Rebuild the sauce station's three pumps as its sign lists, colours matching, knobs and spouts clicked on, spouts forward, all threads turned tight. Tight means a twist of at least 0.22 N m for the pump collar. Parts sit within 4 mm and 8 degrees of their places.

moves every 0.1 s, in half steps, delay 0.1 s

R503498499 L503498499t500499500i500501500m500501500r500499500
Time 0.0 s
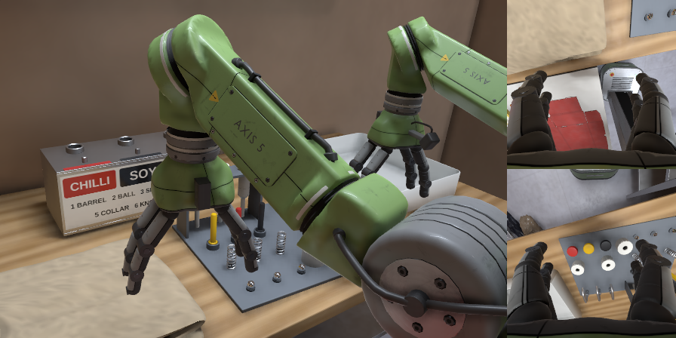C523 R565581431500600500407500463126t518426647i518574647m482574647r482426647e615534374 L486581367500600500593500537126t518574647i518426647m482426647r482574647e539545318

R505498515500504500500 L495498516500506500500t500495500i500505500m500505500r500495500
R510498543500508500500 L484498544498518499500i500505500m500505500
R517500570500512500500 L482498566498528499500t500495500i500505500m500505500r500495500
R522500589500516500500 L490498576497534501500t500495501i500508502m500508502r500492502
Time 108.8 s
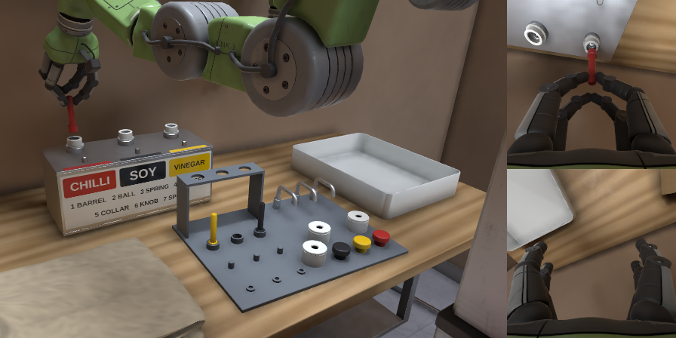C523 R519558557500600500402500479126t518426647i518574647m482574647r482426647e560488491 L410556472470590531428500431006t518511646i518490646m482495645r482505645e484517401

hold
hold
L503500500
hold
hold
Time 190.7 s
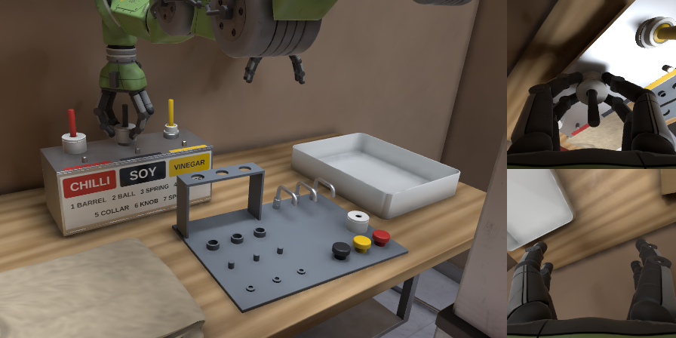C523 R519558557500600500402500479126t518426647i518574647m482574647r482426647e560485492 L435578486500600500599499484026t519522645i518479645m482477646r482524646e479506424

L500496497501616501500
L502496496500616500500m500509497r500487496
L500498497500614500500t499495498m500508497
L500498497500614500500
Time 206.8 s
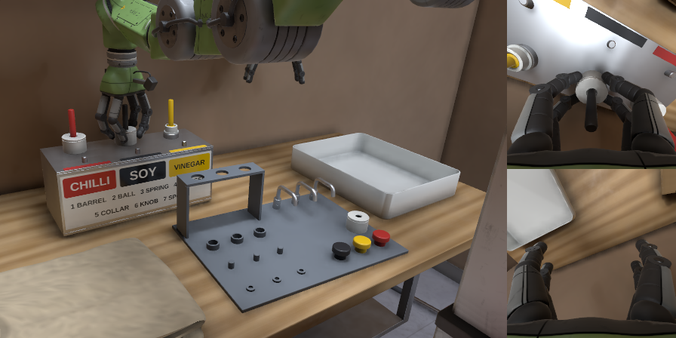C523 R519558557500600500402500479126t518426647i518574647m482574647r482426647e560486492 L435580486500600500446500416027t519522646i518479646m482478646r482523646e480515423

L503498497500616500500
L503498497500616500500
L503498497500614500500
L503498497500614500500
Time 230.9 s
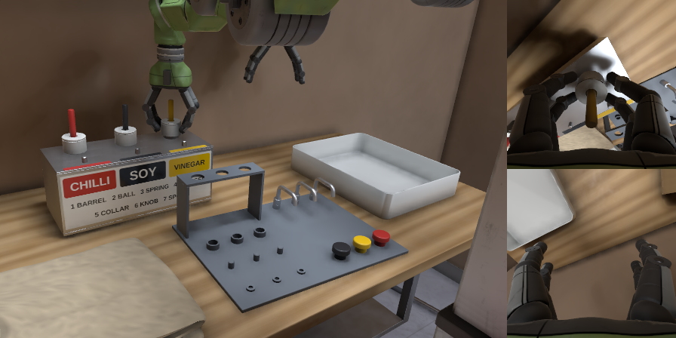C523 R519558558500600500402500479126t518426647i518574647m482574647r482426647e560486492 L457579502500600500600500508042t519529646i518471646m482471646r482529646e490499433

L500498494501384501500t499491500i500509500m500510500r500490500
L502498493501404501500t500498501i500501501m500501500r500499500
L503496494500448500500t500498500i500505500m500506499r500495499
Lt500495498i500508497m500511496r500491497
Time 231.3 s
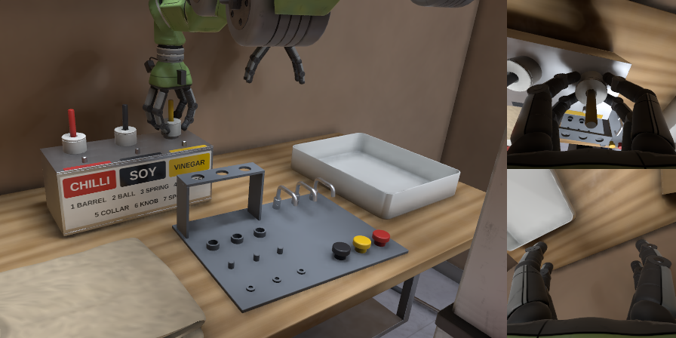C523 R519558558500600500402500479126t518426647i518574647m482574647r482426647e560486492 L457579502500600500565500576031t518524646i518476646m482475647r482524646e490499433

L502498496t500497499i500505498m500507498r500494499
Lt500499499m500504499r500496499
Lt500498500i500504499m500505499r500495499
Lt500497499i500506498m500507498r500494498
hold
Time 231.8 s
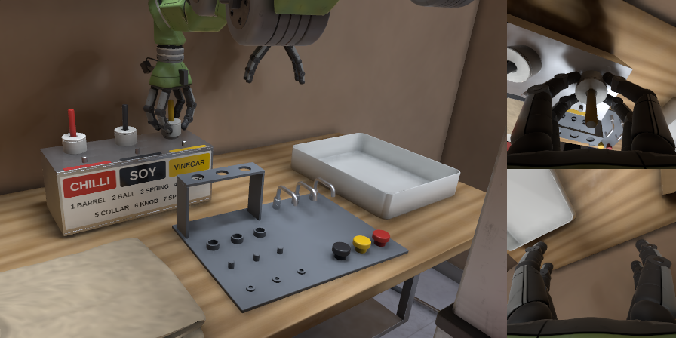C523 R519558557500600500402500479126t518426647i518574647m482574647r482426647e560486492 L457579502500600500560500580030t519523646i518477646m482477646r482523646e490499433

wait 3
L503496497500546500500
L503496497500592500500
L503496497501614501500i500507498r500493498
L503496494503616500500t500496499i500508498m500509498r500492498
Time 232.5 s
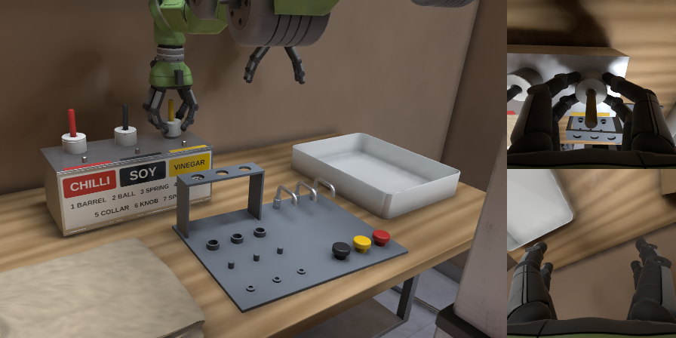C523 R519558557500600500402500479126t518426647i518574647m482574647r482426647e560486492 L457579502500600499587500549030t519523646i518477646m482477646r482523646e490500433

L502496496501616499500t500495499i500509498m500510497r500490497
L502496496500616500500i500510497
L503496497500616500500m500510497r500490497
L504496496500616500500t500495498
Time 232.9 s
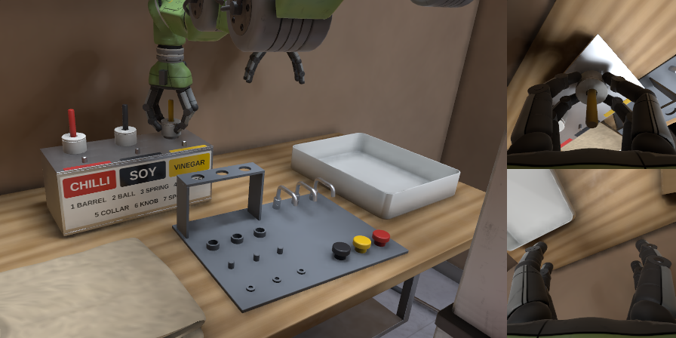C523 R519558558500600500402500479126t518426647i518574647m482574647r482426647e560486492 L457579502500600500595500468029t519523646i518478646m482478646r482523645e490504432

L503496497500616500500
L503496497500616500500
L504496496500616500500i500509498
L504496496501616499500
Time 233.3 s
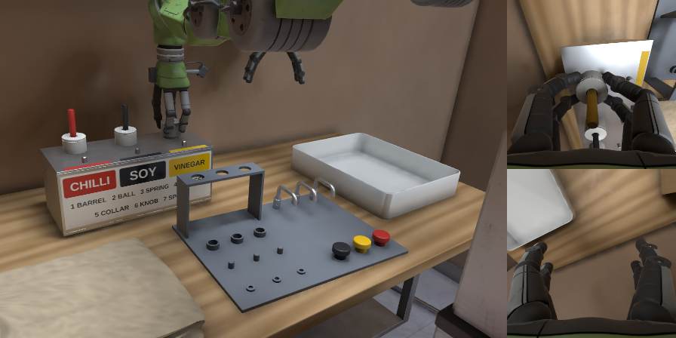C523 R519558558500600500402500479126t518426647i518574647m482574647r482426647e560486492 L457579502500600500540500408029t519523645i518478645m482478646r482523646e490508432

L504496496501616499500
L503496494500616500500
L503496494501616501500r500489497
L503496494500616500500
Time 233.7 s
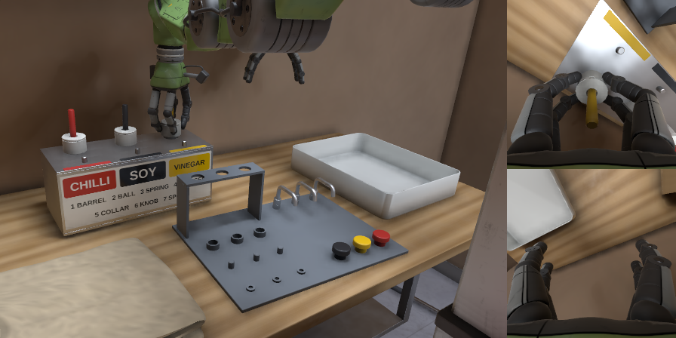C523 R519558558500600500402500479126t518426647i518574647m482574647r482426647e560486492 L457579502500600500459500409029t519523645i518478646m482478646r482523646e491511431

L502496496500616500500
L502496496500616500500
L503496494500616500500
L502496496500616500500
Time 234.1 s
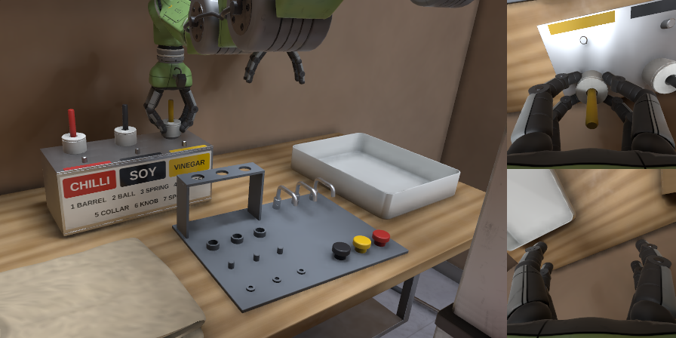C523 R519558558500600500402500479126t518426647i518574647m482574647r482426647e560486492 L457579502500600500405500469029t519523645i518478646m482478646r482523646e491513431

L502498496500616500500
L502496496501616501500
L502496496501616501500
L502498496500616500500
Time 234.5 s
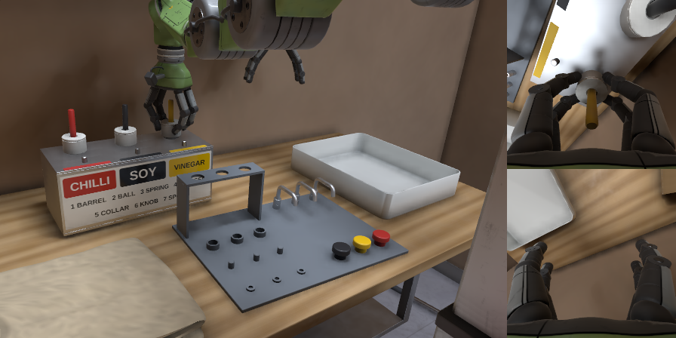C523 R519558558500600500402500479126t518426647i518574647m482574647r482426647e560486492 L457579502500600500413500550029t519523645i518478646m482478646r482522646e491515431

L503498497500616500500
L503496497500610500500t499496499i500507498m500507498r500492498
L503496497500574500500t500499499i500502499m500502499r500497499
L502496496500534500500t500501500i500499500m500499500r500501500
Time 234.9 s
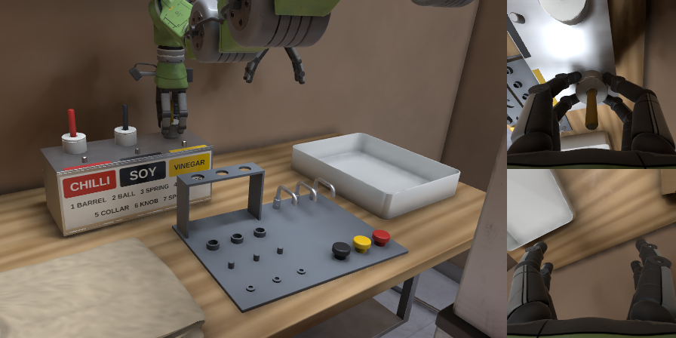C523 R519558557500600500402500479126t518426647i518574647m482574647r482426647e560486492 L457579502500600500467500594029t519523645i518478646m482478646r482522646e491516431

Lt500501500i500499500m500499500
Lt500502500i500499500m500499500r500502500
Lt500503500i500498500m500498500r500503500
Lt500504500i500497500m500497500r500503500
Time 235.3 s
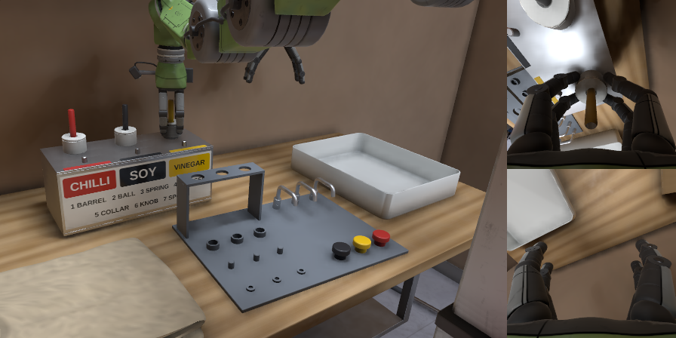C523 R519558558500600500402500479126t518426647i518574647m482574647r482426647e560486492 L457579502500600500482500598033t519525645i518475646m482476646r482524646e491516431

L502498496501492499500t500502500
L502498496500454500500
L502500496500412500500t500501500i500498500m500498500r500502500
L502498496500390500500t500501501m500498500
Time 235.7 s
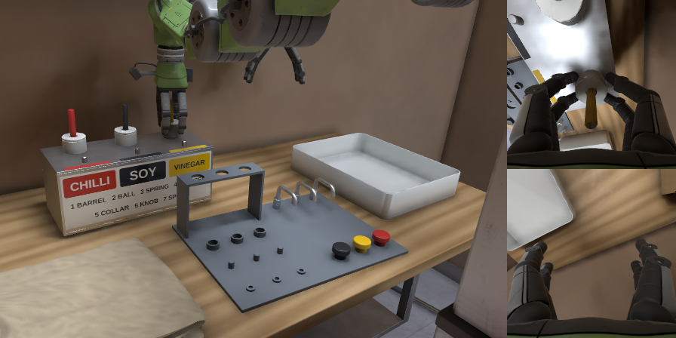C523 R519558557500600500402500479126t518426647i518574647m482574647r482426647e560486492 L457579502500600500469500595039t519527645i518473646m482473646r482527646e491516431

L503498494500384500500t499502501i500498500m500498500
L503496494500384500500r500501501
L503498494500384500500
L502498496500384500500
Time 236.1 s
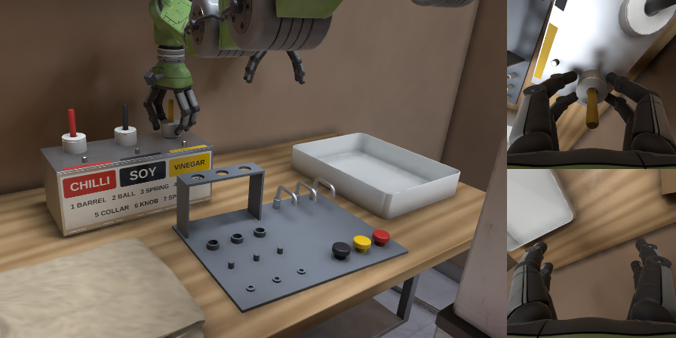C523 R519558558500600500402500479126t518426647i518574647m482574647r482426647e560486492 L457579502500600500410500543042t518529646i518471646m482471646r482529646e491514431

L502498496500384500500
L502498496500384500500
L502498496500384500500e497486503
L502498496500384500500
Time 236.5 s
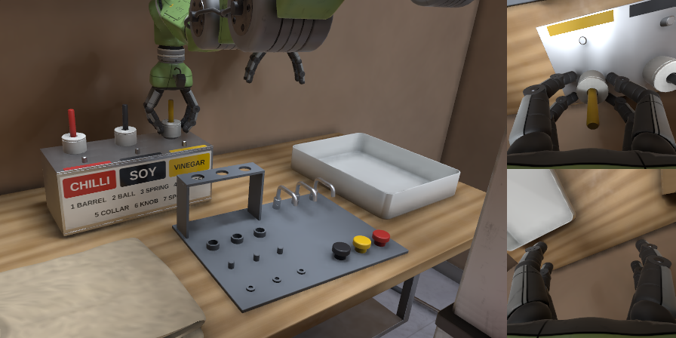C523 R519558558500600500402500479126t518426647i518574647m482574647r482426647e560486492 L457579502500600500412500453043t518529646i518471646m482471646r482529647e491511431

L502498496500384500500
L502496496500384500500
L500496494500384500500
L500498494501384501500e499494501
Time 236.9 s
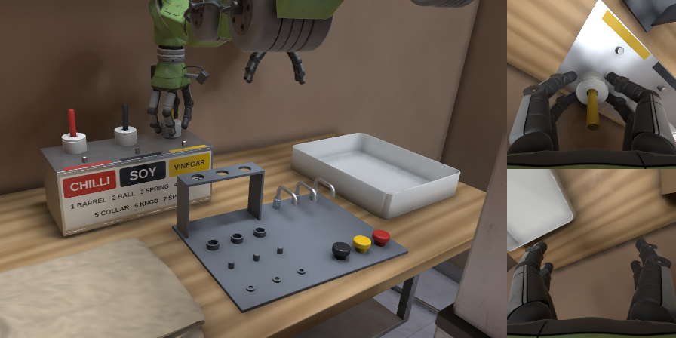C523 R519558558500600500402500479126t518426647i518574647m482574647r482426647e560486492 L457579502500600500466500406043t518529646i518471646m482471646r482529647e490508432

L502498496501384501500e500502500
L502498496500384500500e499500501
L502496496501384499500e496498504
L503500494500384500500
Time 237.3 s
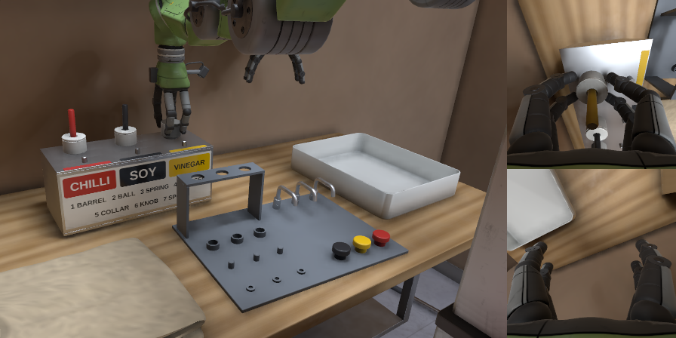C523 R519558558500600500402500479126t518426647i518574647m482574647r482426647e560486491 L457579502500600500547500412043t518529646i518471646m482471646r482529647e490508432

L502498496500384500500
L502498496500384500500
L502496496500384500500
L503498494500384500500
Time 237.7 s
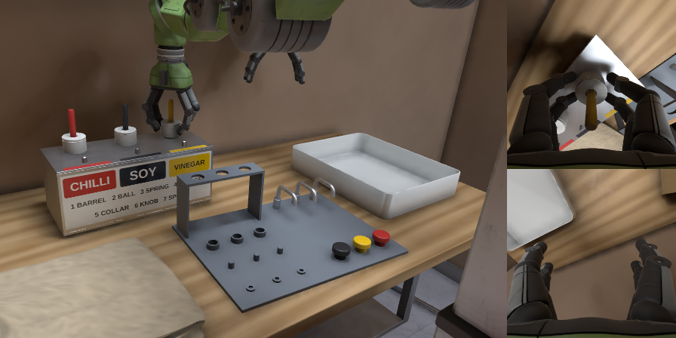C523 R519558558500600500402500479126t518426647i518574647m482574647r482426647e560486491 L457579502500600500599500486043t518529646i518471646m482471646r482529647e490505432

L500498494501384501500t500498500i500502500m500502500r500497499
L502496496501384501500t500492500i500508500m500508500r500491499
L502496496500392500500t500497500i500502500m500502500r500498500
L503498494500430500500t500496499i500507499m500506499r500493499
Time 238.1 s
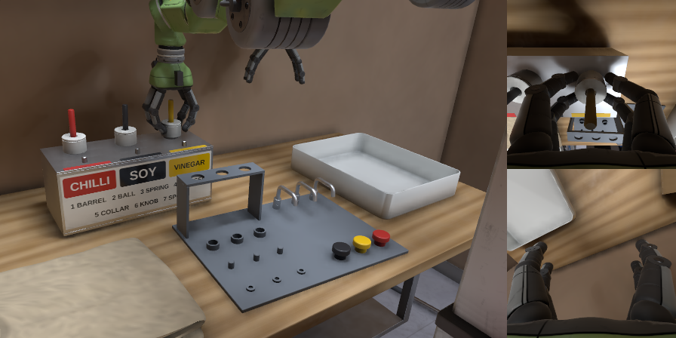C523 R519558558500600500402500479126t518426647i518574647m482574647r482426647e560486492 L457579502500600500577500564034t518525646i518474646m482474646r482524646e490500433

Lt500495498i500510497m500510497r500490497
L502498496500496500500t500493497i500512496m500513496r500487496
Lt500493498r500490497e500552494
Li500510497r500490497
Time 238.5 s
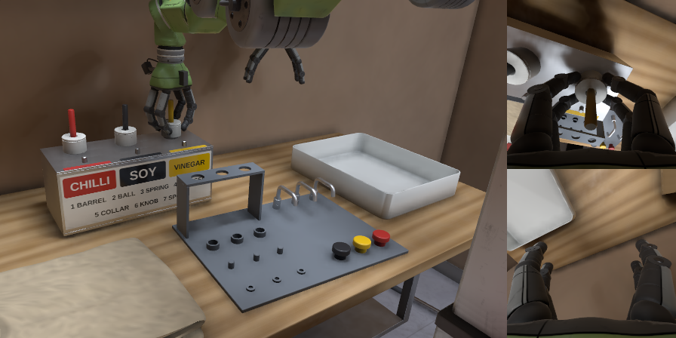C523 R519558557500600500402500479126t518426647i518574647m482574647r482426647e560486491 L457579502500600500562500578030t518523645i518477645m482477646r482522646e490500433

hold
L502496496500508500500e500510500
L502496496500546500500
L502498496500588500500
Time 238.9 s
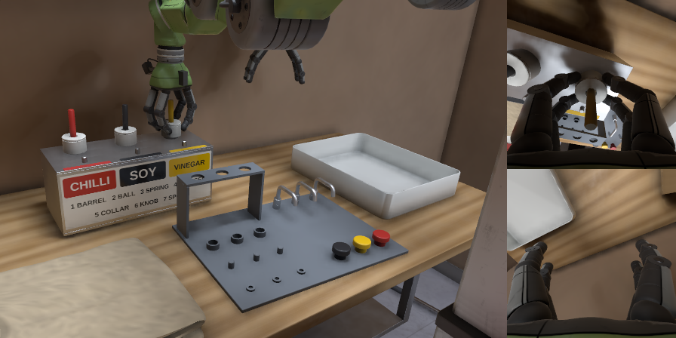C523 R519558558500600500402500479126t518426647i518574647m482574647r482426647e560486491 L457579502500600500566500575029t518522645i518477645m482477645r482522646e490500433

L502498496501612499500
L502496496503616500500
L502498496501616501500
L503498497500616500500
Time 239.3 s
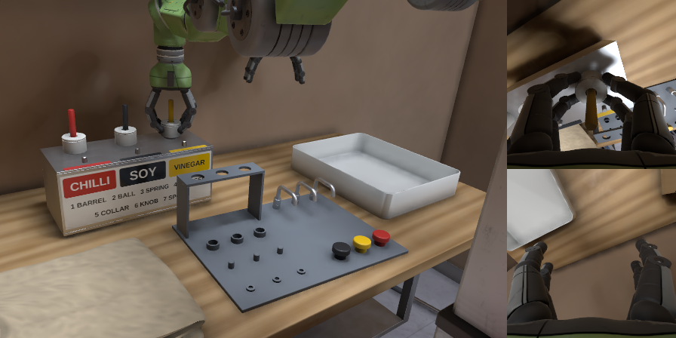C523 R519558557500600500402500479126t518426647i518574647m482574647r482426647e560486491 L457579502500600500600500506029t518523645i518477645m482477645r482522646e490505432

L503498497500616500500
L503496497500616500500
L503498497500616500500
L503498497500616500500
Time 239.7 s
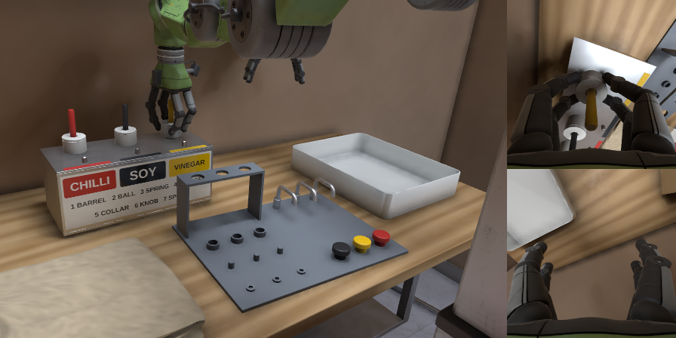C523 R519558557500600500402500479126t518426647i518574647m482574647r482426647e560486491 L457579502500600500572500430029t518523645i518477645m482477645r482522646e490508431

L503498497500616500500
L503498497500616500500
L503498497501616499500
L503498497501616499500
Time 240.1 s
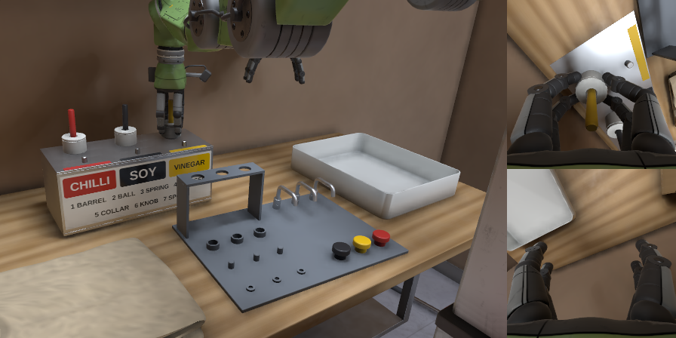C523 R519558557500600500402500479126t518426647i518574647m482574647r482426647e560486491 L457579502500600500507500400029t518523646i518477645m482477645r482522646e491511431

L503498497500616500500i500509498m500509498
L504498496500616500500
L504496496500616500500
L503498497500618500500
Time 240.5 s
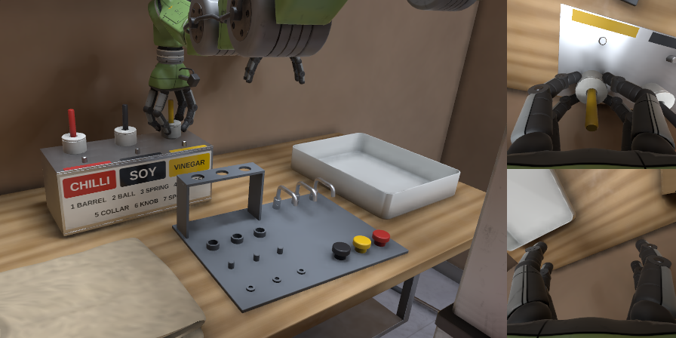C523 R519558557500600500402500479126t518426647i518574647m482574647r482426647e560486491 L457580502500600500431500428029t518523646i518478646m482477646r482522646e490513431

L503498497500618500500
L504498496500616500500
L504498496501616499500
L503498497501616499500
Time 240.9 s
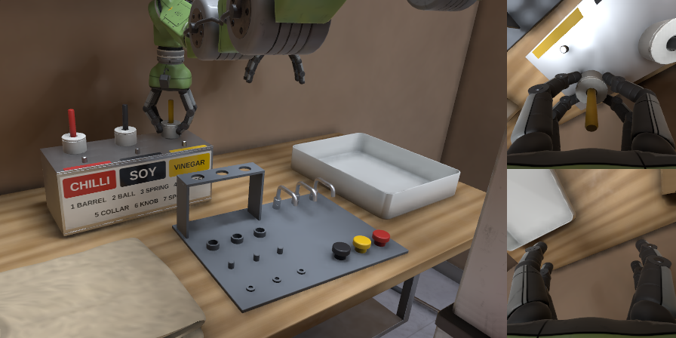C523 R519558557500600500402500479126t518426647i518574647m482574647r482426647e560486491 L457580502500600500401500513029t518523646i518478646m482478646r482522646e491515431

L502498496500616500500
L503498494501616501500
L504498496501616501500
L503498497500610500500t500495499i500507498m500507498r500492498
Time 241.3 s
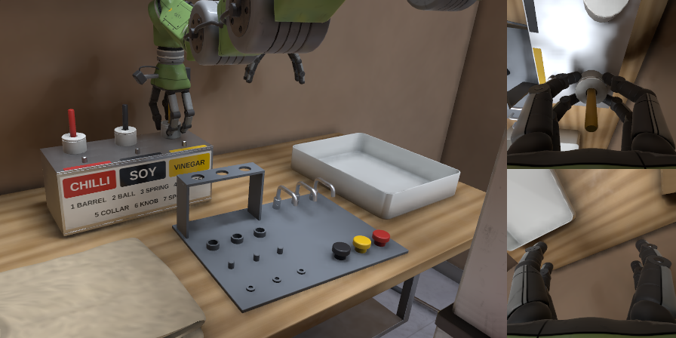C523 R519558558500600500402500479126t518426647i518574647m482574647r482426647e560486491 L457580502500600500443500582029t518523646i518477646m482477646r482522646e491517431

L502498496500574500500t500498499i500502499m500502499r500497499
L502498496500534500500t500501500i500499500m500499500r500501500
Lt500502500i500499500m500499500r500502500
Lt500502500i500499500m500498500r500502500
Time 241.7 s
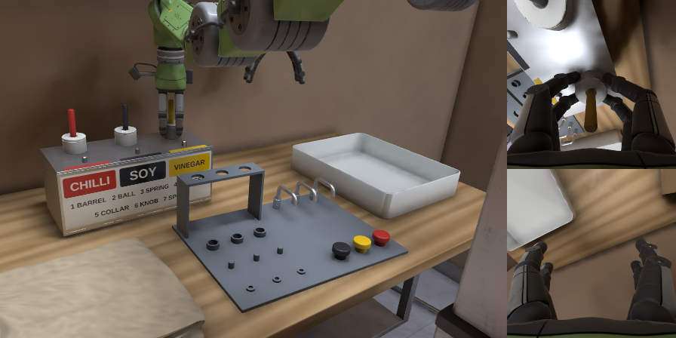C523 R519558557500600500402500479126t518426647i518574647m482574647r482426647e560486491 L457580502500600500485500599032t519524646i518476646m482476646r482523646e491518431

Lt500503500i500498500m500498500r500502500
Lt500503500i500497500m500497500r500503500
L503498494501492499500t500502500i500497500
L503498494500454500500m500498500r500503500
L502498496500412500500t500501500i500498500m500498500
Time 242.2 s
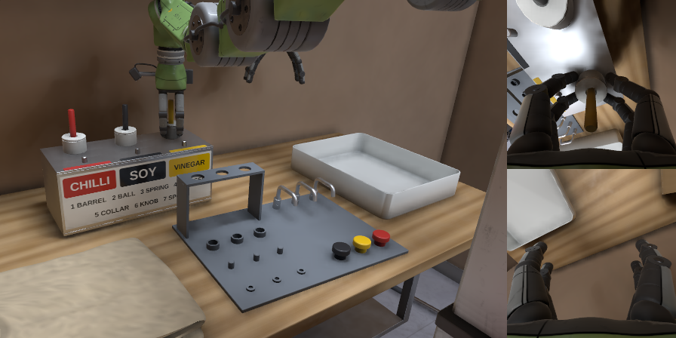C523 R519558558500600500402500479126t518426647i518574647m482574647r482426647e560486491 L457580502500600500479500598039t519527646i518473646m482473646r482526646e491518431

L502496496500390500500r500502500
L502496496500384500500t500502501r500502501
L502498496500384500500
L502498496500384500500
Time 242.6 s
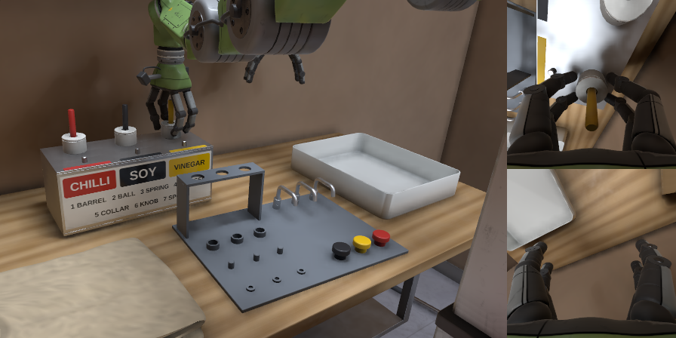C523 R519558558500600500402500479126t518426647i518574647m482574647r482426647e560486491 L457580502500600500416500555042t519529646i518471646m482471646r482529646e491516431

L500498494500384500500
L502496496500384500500
L502498496500384500500
L502498496500384500500e497486506
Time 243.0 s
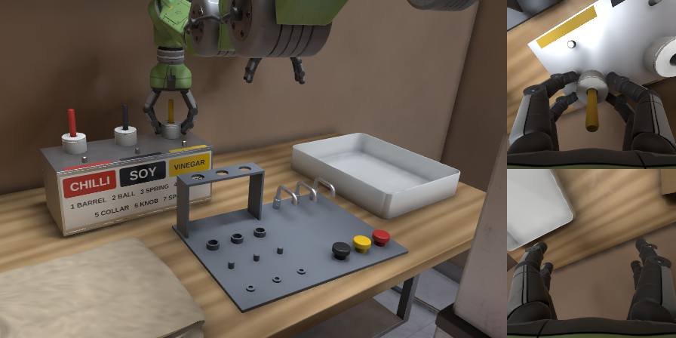C523 R519558558500600500402500479126t518426647i518574647m482574647r482426647e560486491 L457580502500600500403500475043t519530647i518471646m482471646r482530647e491514431

L502498496500384500500
L502498496500384500500
L503498494500384500500
L503498494500384500500
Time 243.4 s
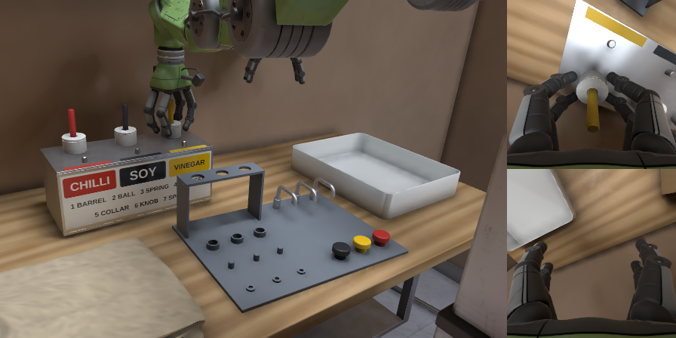C523 R519558558500600500402500479126t518426647i518574647m482574647r482426647e560486491 L457580502500600500445500417043t519530647i518471646m482471646r482530647e490511431

L502498496500386500500e498488504
L502496496500384500500e497498503
L500498494500384500500
L502498496500384500500
